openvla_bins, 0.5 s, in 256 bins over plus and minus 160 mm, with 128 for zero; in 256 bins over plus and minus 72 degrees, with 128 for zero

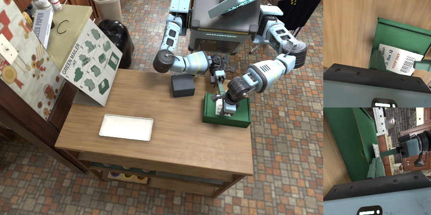R 322 -64 1120, 11 93 -35, -5 -35 -94, 0. L 305 33 1064, -10 56 82, 16 -80 57, 0. Base. Camera 1879, -2 -52 -86

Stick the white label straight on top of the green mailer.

128 127 126 128 128 129 17 128 130 131 128 128 128 0 128 128 128
